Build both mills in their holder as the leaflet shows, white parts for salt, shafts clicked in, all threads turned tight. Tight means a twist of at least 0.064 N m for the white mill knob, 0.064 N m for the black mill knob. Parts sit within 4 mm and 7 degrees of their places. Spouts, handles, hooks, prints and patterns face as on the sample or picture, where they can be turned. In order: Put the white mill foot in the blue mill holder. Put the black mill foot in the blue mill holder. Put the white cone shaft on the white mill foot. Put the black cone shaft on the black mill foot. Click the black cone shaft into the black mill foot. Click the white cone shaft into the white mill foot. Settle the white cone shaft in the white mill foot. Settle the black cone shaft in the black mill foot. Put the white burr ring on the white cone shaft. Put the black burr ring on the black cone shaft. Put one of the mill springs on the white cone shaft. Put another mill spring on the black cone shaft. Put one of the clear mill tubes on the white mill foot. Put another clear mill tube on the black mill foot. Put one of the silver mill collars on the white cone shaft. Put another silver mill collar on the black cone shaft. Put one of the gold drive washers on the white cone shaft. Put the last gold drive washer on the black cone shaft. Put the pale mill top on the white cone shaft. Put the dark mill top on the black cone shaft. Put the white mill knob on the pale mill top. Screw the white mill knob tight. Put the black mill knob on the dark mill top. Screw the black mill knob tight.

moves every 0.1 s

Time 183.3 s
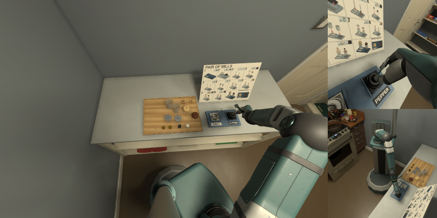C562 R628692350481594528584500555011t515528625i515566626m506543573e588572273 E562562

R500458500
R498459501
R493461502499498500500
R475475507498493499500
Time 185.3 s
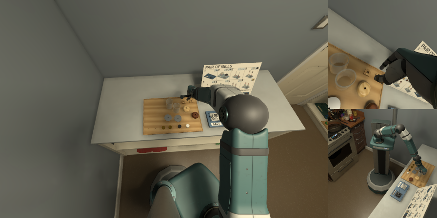C562 R538683373493600501506499600012t515528625i515566626m506544574e545567282 E562562

R443507514499485496500
R446507513500486496500
R452508512500487497500
R466510508500491498500
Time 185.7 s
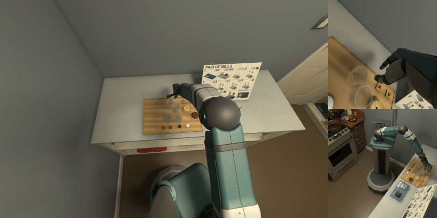C562 R516686378499600499485501599012t515528625i515566626m506544574e535575286 E562562

R482511504501496499500
R493507501
hold
R499500500500500500500
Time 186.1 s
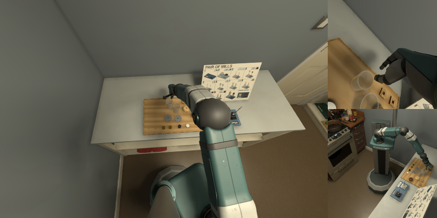C562 R511689379500600500482500598012t515528625i515566626m506544574e533578287 E562562

hold
hold
hold
Rt500496501i500506501m500500504
Rt500484502i500519502m499503520
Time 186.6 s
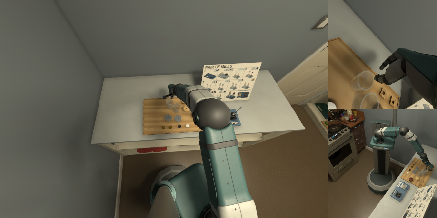C562 R511690379500600499481501598012t515528625i515567626m506543575e533579287 E562562

Rt500470501i505531501m498525543
Rt500465498i506530498m497549546
Rt500473496i505522496m500552530
Ri506511497m502543509
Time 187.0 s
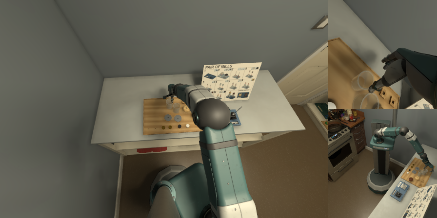C562 R511690379500600499481501598083t515494625i520598626m504584625e533579287 E562562

Rm503522500
hold
R500499499t500505501i501496500m501492500
R499498495t500511501i500488500m500487500
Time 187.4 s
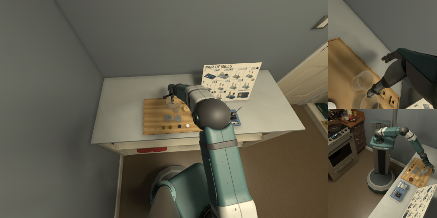C562 R511689379500600499481501598096t515489623i524603625m507604625e533578287 E562562

R497496490501499500500t500515501m500488500
R495496485t500513500
R493497482500498500500t500505500m500495500
R495502487t500501500i500499500m500499500
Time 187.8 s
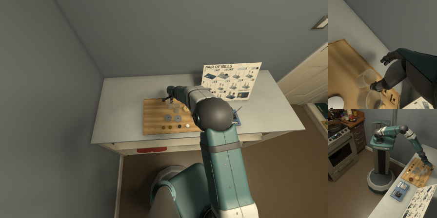C562 R509688374500600500480500598073t515504624i524592625m507592625e532574284 E562562

R498504495t500505500i500495500m500496500
R500504499t500503500i500496500
Rt500505500
Rt500499500
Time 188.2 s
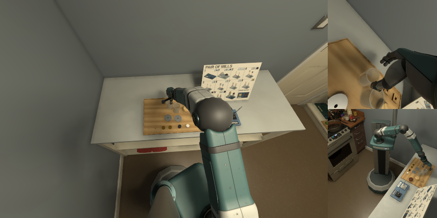C562 R509689372500600500479500598066t515507624i524588625m506588625e532574284 E562562

Rt500499500
Rt500499500
hold
hold
R500507499
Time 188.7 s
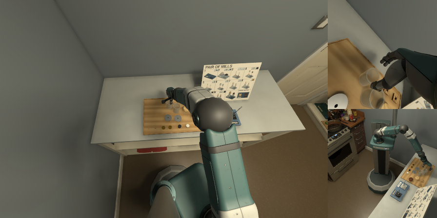C562 R509689372500600500479500598066t515506624i524588625m506588625e532574284 E562562

R500516499
R500522500
R500524500
R500519500
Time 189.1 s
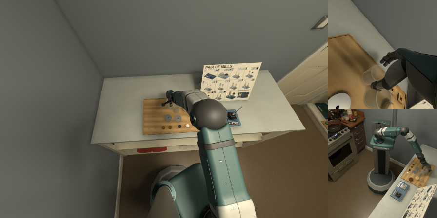C562 R509699372500600499479501598066t515506624i524588625m506588625e531580287 E562562

R500512500
hold
hold
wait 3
Rt500505500i500494500m500495500
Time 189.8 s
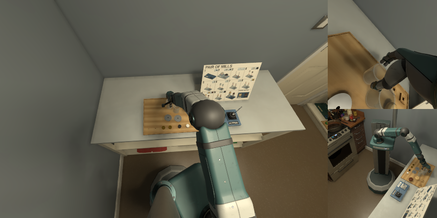C562 R509701372500600500479500598066t515506624i524588625m506588625e531582288 E562562

hold
Rt500505500i500494500m500495500
Rt500505500i500495500m500495500
Rt500504500i500495500m500495500
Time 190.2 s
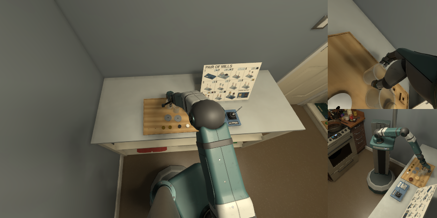C562 R509701372500600500479500598055t515512624i524581625m506582625e531582288 E562562

Rt500504500i500495500m500495500
Rt500499500i500500501m500495500
Rt500503500i500499500m500499500
Rt500509499i500497499m500498499
Rt501515499i499494499m500496499
R500496500m500495499
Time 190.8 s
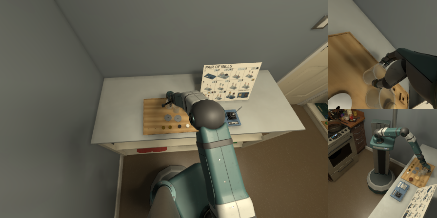C562 R509701372500600500479500598050t515514624i524579625m506579625e531582288 E562562

R500489500t501514499i499492500m500493499
R500479499
R500468499
R501461500
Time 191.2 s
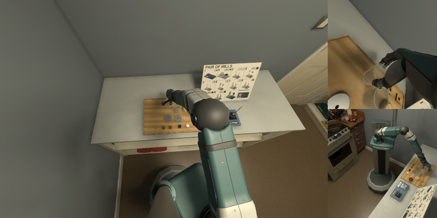C562 R509693372500600500479500598049t515514625i524578626m506579625e531576285 E562562

R503459499
R514464496500502500500
R530472491500505500500
R544480486499507500500
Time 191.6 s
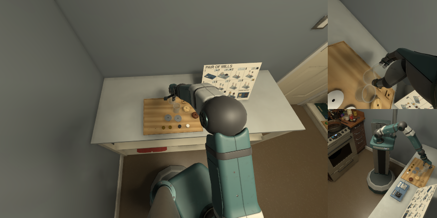C562 R515678371500600500483500598049t515514625i524578626m506578625e535565280 E562562

R551484484499509500500
R553485484500509500500
R553486485500509500500
R554486485500509500500
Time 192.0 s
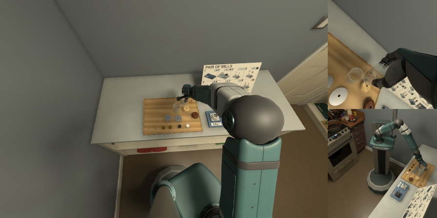C562 R536671364500600500495500600049t515514625i524578626m506578625e544556274 E562562

R554486484500510500500
R554486484499510500500
R554486484499510500500
R555486484500510500500
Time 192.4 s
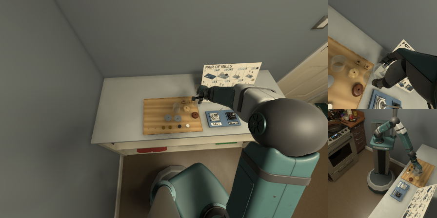C562 R558666358500600500510500599049t515514625i524578626m506578625e553550268 E562562

R555486484500510500500
R555486484500510500500
R555486483499511500500
R551487485500510500500
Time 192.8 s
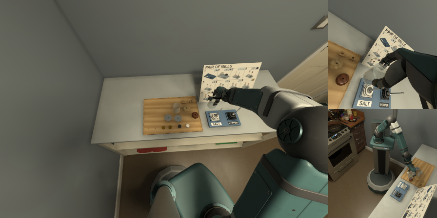C562 R580660352499600500526500597049t515514625i524578626m506578625e561546262 E562562

R544489487500508499500
R533492490500506499500
R521495493500504500500
R511497496
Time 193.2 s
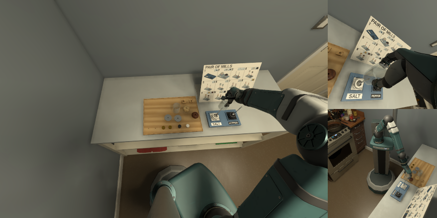C562 R594656348500600500535500594049t515514625i524578626m506578625e565544258 E562562

hold
hold
R501500500500500500500
hold
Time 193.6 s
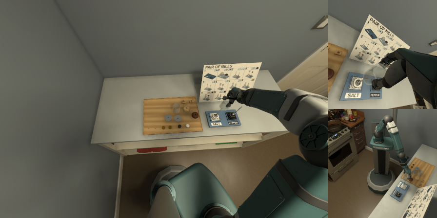C562 R595656348500600500535500594049t515514625i524578626m506578625e566544258 E562562

hold
hold
R500506500
R499514501
R499523501
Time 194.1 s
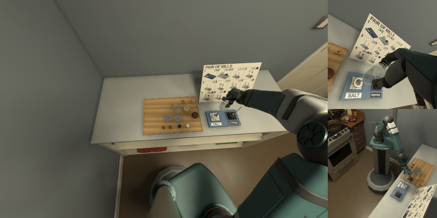C562 R595659348500600500535500594049t515514625i524578626m506578625e566546260 E562562

R500529500
R500532499
R500533500
R500533500
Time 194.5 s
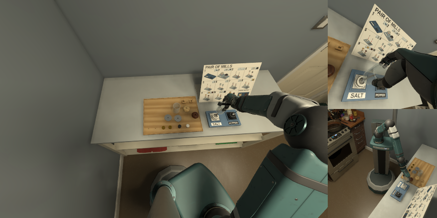C562 R595672348500600500535500594049t515514625i524578626m506578625e569552266 E562562

R500533500
R500532499
R500531499
R500526500
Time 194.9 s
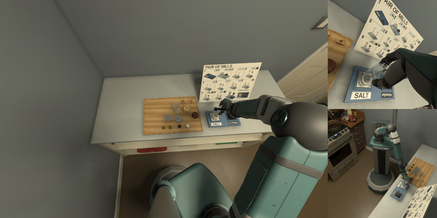C562 R595686348500600500535500594049t515514625i524578626m506578625e571560273 E562562

R500519500
R500512499
R500507499
R500504500
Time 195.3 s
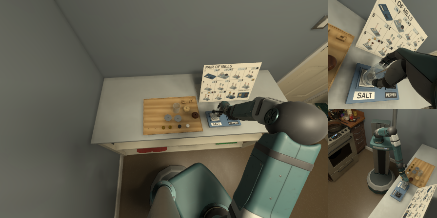C562 R595692348500600500535500594049t515514625i524578626m506578625e572564276 E562562

hold
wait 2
Rt500507499i500496499m500497499
Rt499500500i500499500m500499500
Rt500498500i500502500m500502500
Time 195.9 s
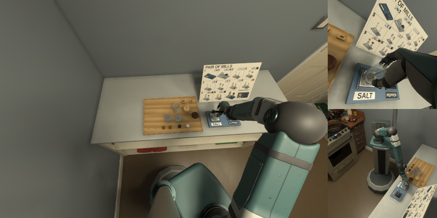C562 R595692348500600500535500594051t515513625i524578626m506579625e572565276 E562562

Rt500496500i500505500m500504500
Rt500492500i500510500m500509500
hold
Rt500496500i500505500m500505500
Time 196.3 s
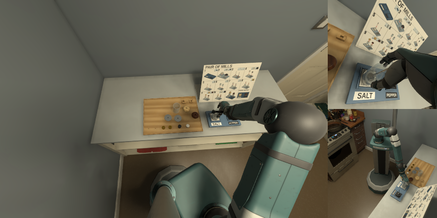C562 R595692348500600500535500594065t515506625i524587626m506586625e572565276 E562562

hold
R500496499t500501500i500499500
R500490499
R492484501500498500500
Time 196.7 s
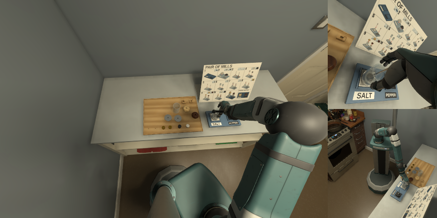C562 R595690348500600500535500594067t515506625i524588626m506587625e572563275 E562562

R479482505500495500500
R464486509500493500500
R453494511500491500500
R447500511500489500500
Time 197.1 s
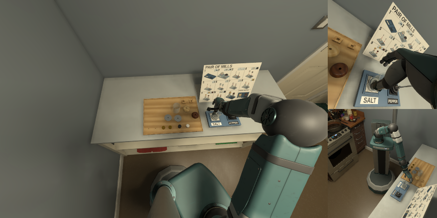C562 R582685351500600500526500597066t515506625i524587626m506588625e565559275 E562562

R445501512500489500500
R445501512500489500500
R444501512500489501500
R444501512500490501500
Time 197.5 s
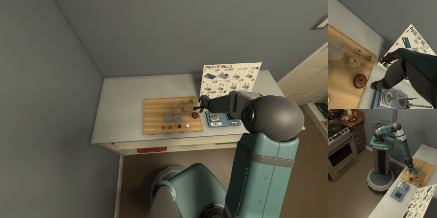C562 R559686355500600500510500599066t515506625i524587626m506588625e555560277 E562562

R444501512500490501500
R444501512500489500500
R444501512500489500500
R448502511500491500500
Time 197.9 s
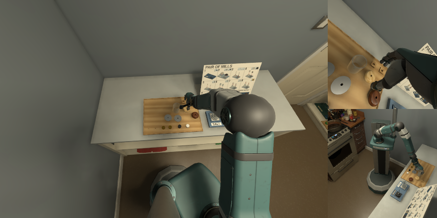C562 R537686360500600500495501600066t515506625i524587626m506588625e544563279 E562562

R455504510500492501500
R467506506500495500500
R482508503501497500500
R493506501
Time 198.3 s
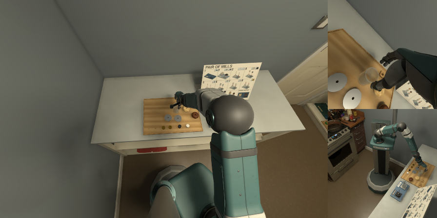C562 R523689363500600500486500599066t515506625i524587626m506588625e538566281 E562562

R498503500
hold
hold
hold
hold
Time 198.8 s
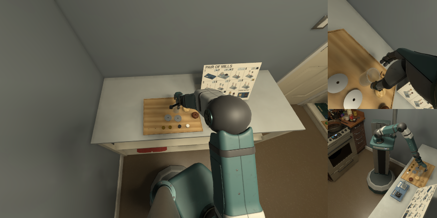C562 R522689363500600500486500599066t515506625i524587626m506588625e538567281 E562562

R500507500
R500515500
R500522500
R500524500
